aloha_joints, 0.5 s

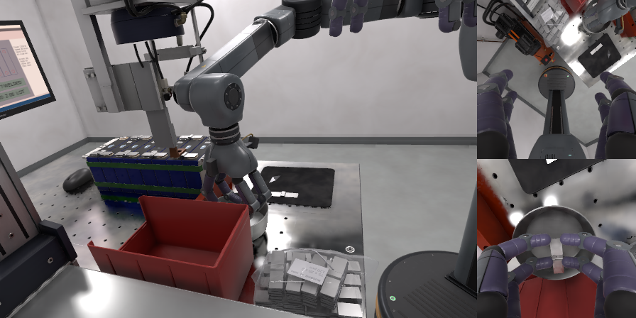R joints 92 31 -112 59 -77 73 91, 736 -177 37, 0 0 -100, -42 91 0, 13, tips 22 -17 155, 22 15 155, -22 18 155, -22 -16 156. L joints 122 31 -100 89 -63 98 -33, 535 17 391, 0 0 -100, 0 -100 0, 151, tips 22 88 176, 22 -88 176, -22 -88 176, -22 88 176. Torso joints 660. Camera 917 323 415, -34 -84 -42, -89 43 -13
[2.128, 0.545, -1.737, 1.552, -1.099, 1.710, -0.569, 1.00, 0.022, 0.088, 0.176, 0.022, -0.088, 0.176, -0.022, -0.088, 0.176, -0.022, 0.088, 0.176, 1.608, 0.538, -1.957, 1.033, -1.350, 1.277, 1.594, 0.09, 0.022, -0.017, 0.155, 0.022, 0.015, 0.155, -0.022, 0.018, 0.155, -0.022, -0.016, 0.156, 0.660]

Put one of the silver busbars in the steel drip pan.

[2.128, 0.544, -1.737, 1.551, -1.099, 1.710, -0.568, 1.00, 0.022, 0.088, 0.176, 0.022, -0.088, 0.176, -0.022, -0.088, 0.176, -0.022, 0.088, 0.176, 1.660, 0.507, -2.030, 1.091, -1.487, 1.263, 1.717, 0.00, 0.022, -0.015, 0.154, 0.022, 0.011, 0.153, -0.022, 0.011, 0.152, -0.022, -0.008, 0.151, 0.660]
